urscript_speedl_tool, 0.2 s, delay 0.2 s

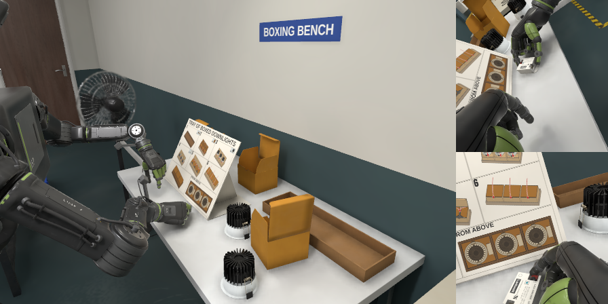R -198 595 965, -2 64 77, 100 -4 6, 32, tips 15 14 125, 15 79 126, 6 43 74, -10 40 66, -22 39 60. L -326 562 1140, 0 100 0, -72 0 69, 36, tips 15 -11 124, 15 -82 125, 7 -43 74, -10 -40 66, -21 -39 59. Base. Camera 613, -1 36 93, 100 3 0

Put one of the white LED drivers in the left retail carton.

speedl(in_tool([0.005, 0.001, -0.005, 0.00, 0.00, 0.00]), a=5) # right
rq_move(217) # right
set_thumb([0.002, 0.051, -0.013]) # right
set_index([0.005, -0.049, -0.013]) # right
set_middle([0.000, 0.000, -0.005]) # right
set_ring([0.000, 0.000, -0.005]) # right
set_little([0.002, 0.000, -0.005]) # right
speedl(in_tool([0.000, 0.000, 0.000, 0.00, 0.00, 0.00]), a=5) # left
rq_move(158) # left
set_thumb([0.000, 0.000, 0.000]) # left
set_index([0.000, 0.000, 0.000]) # left
set_middle([0.000, 0.000, 0.000]) # left
set_ring([0.000, 0.000, 0.000]) # left
set_little([0.000, 0.000, 0.000]) # left
set_base([0.000, 0.000, 0.00])
